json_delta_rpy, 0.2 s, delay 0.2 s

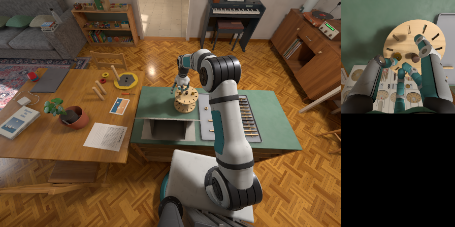R 658 255 207, 0 0 -100, -70 -71 -1, 17, tips 0 -16 146, 70 -27 153, 15 8 145, -2 16 145, -70 -21 153. Base. Camera 9 203 935, 50 10 -86, 20 -98 0

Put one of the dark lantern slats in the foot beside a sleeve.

{"arm": {"position": {"x": -0.7, "y": -3.5, "z": 1.8}, "rotation": {"roll": 0.0, "pitch": -0.1, "yaw": 0.8}, "grip": 0.12, "index": {"index_x": 5.5, "index_y": -1.4, "index_z": -3.5}, "little": {"little_x": -6.4, "little_y": -2.3, "little_z": -4.8}}}
